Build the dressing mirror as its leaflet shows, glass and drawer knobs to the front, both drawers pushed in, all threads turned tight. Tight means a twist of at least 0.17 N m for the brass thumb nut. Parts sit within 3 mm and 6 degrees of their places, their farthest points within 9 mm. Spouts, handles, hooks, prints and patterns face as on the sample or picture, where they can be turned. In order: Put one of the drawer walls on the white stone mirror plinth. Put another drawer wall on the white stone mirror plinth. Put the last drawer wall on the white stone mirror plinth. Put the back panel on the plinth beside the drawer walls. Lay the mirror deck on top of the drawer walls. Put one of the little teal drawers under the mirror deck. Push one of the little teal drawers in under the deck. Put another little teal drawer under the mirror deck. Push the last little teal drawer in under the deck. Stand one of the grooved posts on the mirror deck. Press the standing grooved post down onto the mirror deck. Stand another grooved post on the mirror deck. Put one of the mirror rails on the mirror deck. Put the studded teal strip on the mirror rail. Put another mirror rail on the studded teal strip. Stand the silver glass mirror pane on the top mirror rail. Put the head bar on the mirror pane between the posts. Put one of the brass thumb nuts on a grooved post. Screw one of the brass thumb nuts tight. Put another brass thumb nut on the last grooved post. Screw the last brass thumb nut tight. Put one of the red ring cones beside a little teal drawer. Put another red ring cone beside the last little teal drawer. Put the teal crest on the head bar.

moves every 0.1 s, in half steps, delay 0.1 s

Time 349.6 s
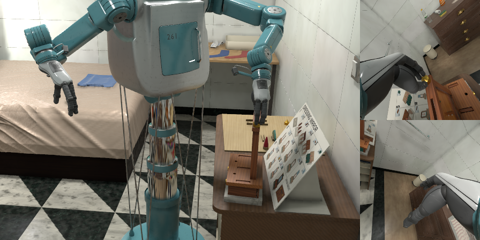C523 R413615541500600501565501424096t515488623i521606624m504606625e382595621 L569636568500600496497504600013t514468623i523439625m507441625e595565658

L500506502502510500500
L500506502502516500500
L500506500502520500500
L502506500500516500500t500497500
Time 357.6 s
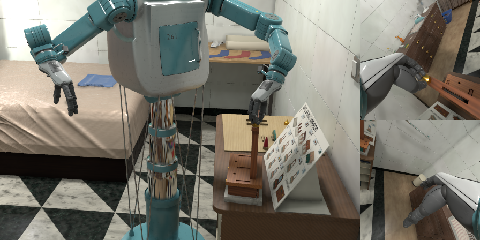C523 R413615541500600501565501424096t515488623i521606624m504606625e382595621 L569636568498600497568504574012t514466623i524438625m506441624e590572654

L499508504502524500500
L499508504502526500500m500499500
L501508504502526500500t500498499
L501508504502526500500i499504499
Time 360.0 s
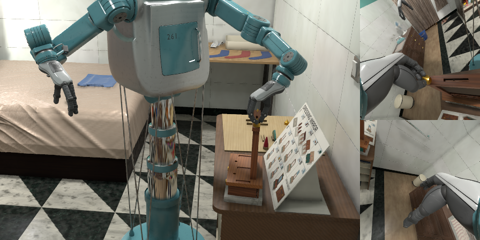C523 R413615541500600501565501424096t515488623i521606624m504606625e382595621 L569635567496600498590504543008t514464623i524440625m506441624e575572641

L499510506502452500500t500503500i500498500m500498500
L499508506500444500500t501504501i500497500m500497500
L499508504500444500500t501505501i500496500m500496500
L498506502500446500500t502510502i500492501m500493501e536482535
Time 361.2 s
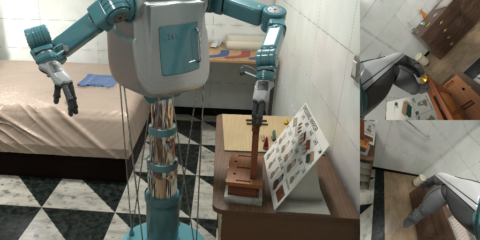C523 R413615541500600501565500424096t515488623i521606624m504606625e382595621 L568637568500600497514503599030t515476625i524430625m506431625e595565658

L498500500500444500500
L500500498500448500500
L500500498500458500500
L500500498500474500500
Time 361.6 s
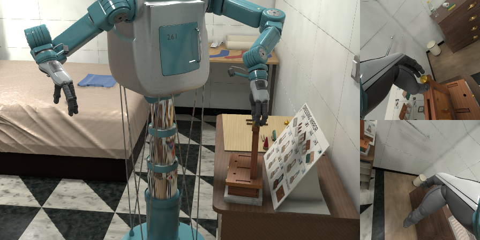C523 R413615541500600501565501424096t515488623i521606624m504606625e382595621 L568637568500600497480503598030t515476625i524430625m506431625e594568658

hold
hold
Lt500499500
Lt500493500i500506500m500505500
L500500498500502500500t500489500i500511500m500511500
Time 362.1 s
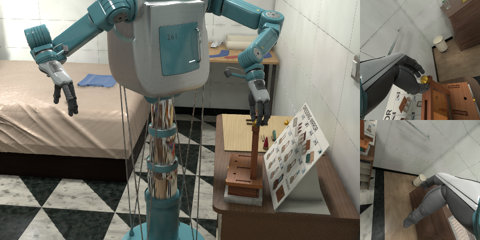C523 R413615541500600501565501424096t515488623i521606624m504606625e382595621 L568637568500600497469503595030t515476625i524430625m506431625e592570656

L500500498500504500500t500492498i499503499m500503499
L500500498500504500500t501484494i499505497m500504497
L500500500500504500500t503473489i498510496m499508495
L500498498500506500500t503473489i498513496m499511495
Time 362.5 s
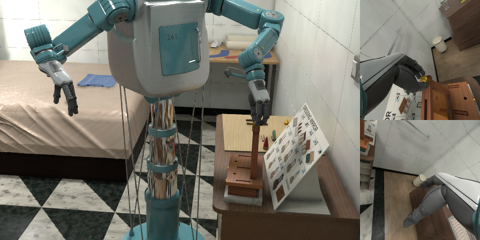C523 R414615541500600501565501424096t515488623i521606624m504606625e382595621 L568637568501600497471503596018t515468624i524435625m506436624e593570657

L500498498500510500500t503474489i498515495m500513495
L500498498500514500500m500513495
L500500500500518500500i498515495
L500500500498522500500t501474489
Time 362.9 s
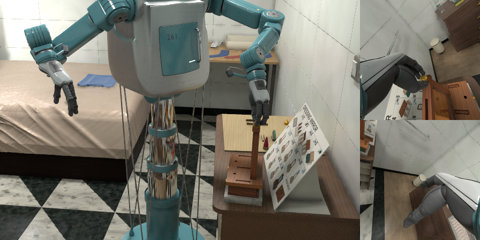C523 R413615541500600501565501424096t515488623i521606624m504606625e382595621 L568637568500600497478503597016t517467623i524436625m506437624e593569657

L500500500498524500500
L500500500500524500500
L500504500502518500500t499480492i498512496m500511495
L500506500500512500500t499488497i498509498m500510496
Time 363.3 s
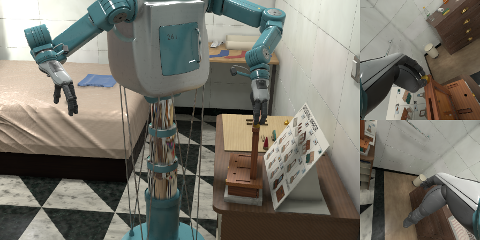C523 R413615541500600501565500424096t515488623i521606624m504606625e382595621 L568636568500600496494504600008t517462622i524438624m505438625e594567658

L500506500500510500500t498494499i499507499m500507497e499494496
L500506500500510500500t497498500i499504499m501504498e500492498
L500508500500508500500t496502500i500502499m501501498
L500508500500508500500
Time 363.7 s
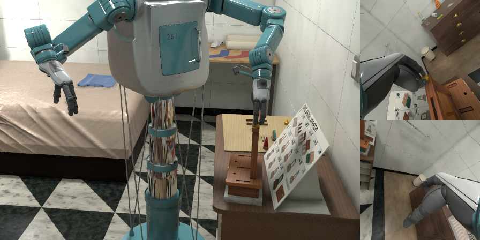C523 R413615541500600501565501424096t515488623i521606624m504606625e382595621 L568636568499600496503504600010t518463623i524438625m505439625e595565658

L500508502502516500500
L500506500502520500500
L502508502500518500500i500501500
L502508502500512500500
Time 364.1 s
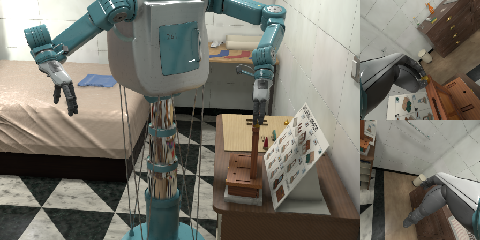C523 R413615541500600501565500424096t515488623i521606624m504606625e382595621 L568636568499600497514504599012t516465623i524439624m506438624e595564658

L503508503502508500500t497499500
L500508502502508500500
L500508502500508500500
L500508502500510500500
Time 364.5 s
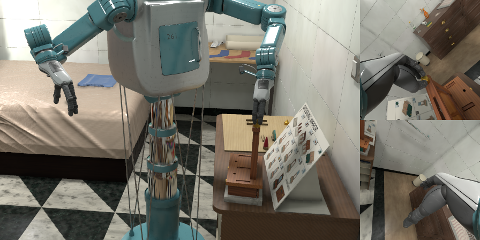C523 R413615541500600501565500424096t515488623i521606624m504606625e382595621 L568636568499600496519504598012t516465623i524439624m506438624e595564658

L502508502502516500500
L500508502502520500500
L500508502500516500500
L500508502500512500500
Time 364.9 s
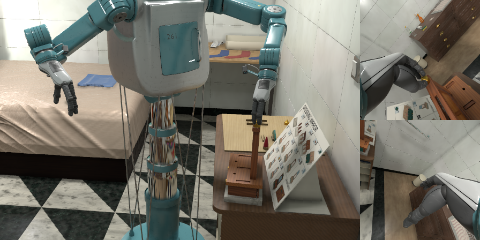C523 R413615541500600501565500424096t515488623i521606624m504606625e382595621 L569636568499600496530504595012t516465623i524439624m506438624e595565658

L500508502502510500500
L500508502502508500500
L500508502502508500500
L500508502502510500500
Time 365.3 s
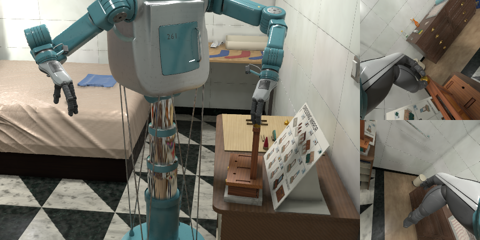C523 R413615541500600501565500424096t515488623i521606624m504606625e382595621 L569636568499600496537504593012t516466623i524439624m506438624e594566658

L500508502500516500500
L501508504500520502500
L501508504502516502500
L500508502502512500500
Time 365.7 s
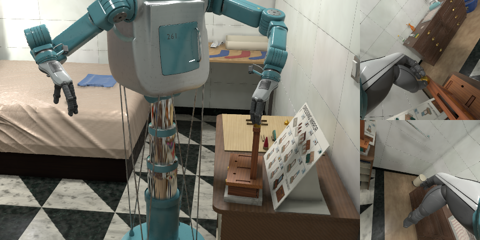C523 R413615541500600501565500424096t515488623i521606624m504606625e382595621 L569636568498600496547504588012t516466623i524439624m506437624e593569657

L498508502502510500500
L498508502502510500500
L500508502500508500500
L500508502500510500500
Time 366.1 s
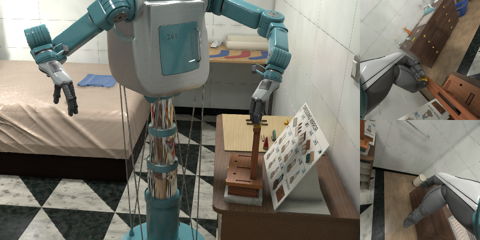C523 R413615541500600501565500424096t515488623i521606624m504606625e382595621 L569636568498600497553504585012t515466623i524439624m506437624e592570657

L500508502502516500500
L500508502502520500500
L500508502502524502500
L498508502502526502500
